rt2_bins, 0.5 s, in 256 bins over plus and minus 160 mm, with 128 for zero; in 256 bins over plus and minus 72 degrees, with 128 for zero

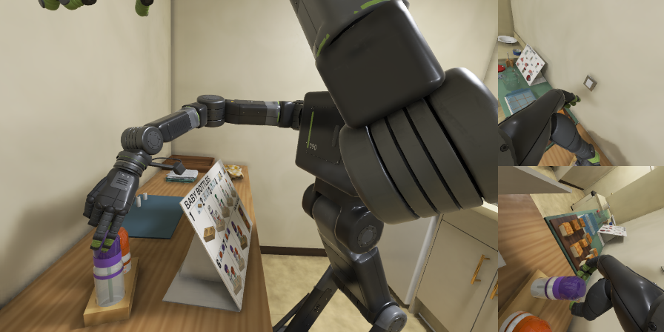R 598 37 1007, 38 -2 -93, 5 100 0, 49, tips 13 14 124, 24 78 125, 7 78 125, -10 43 56, -22 42 51. L 546 191 1404, 54 -61 -58, -69 -71 12, 96, tips 15 12 123, 21 -106 124, 4 -106 125, -13 -107 122, -28 -104 102. Base. Camera 474 530 1300, -33 -91 -26, -94 32 9

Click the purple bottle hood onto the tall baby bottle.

0 113 80 188 128 128 128 96 129 125 128 128 131 128 128 131 128 128 127 133 128 126 132 128 128 128 128 128 128 0 128 128 128 128 128 128 128 128 128 128 128 128 128 128 128 128 128 128
